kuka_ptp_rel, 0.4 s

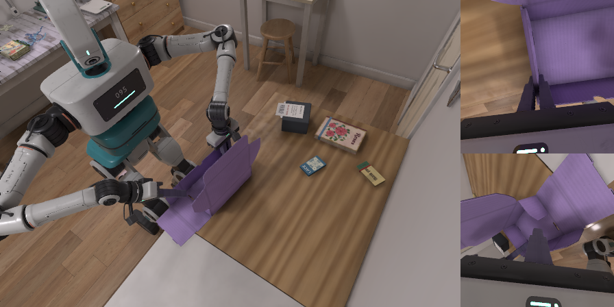R joints 86 67 -93 123 -89 41 -68, 458 -122 882, 33 62 -71, -73 -30 -61, 0. L joints 101 31 -111 98 -83 74 -123, 465 132 811, 0 0 -100, -14 -99 0, 9. Torso joints 281. Base. Camera 923 -352 1728, -40 44 -81, 82 56 -10

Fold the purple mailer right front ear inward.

R: PTP_REL {A1 -4.69, A2 12.47, A3 2.07, A4 4.90, A5 17.63, A6 4.68, A7 -20.71}
L: GRIP(6.1)
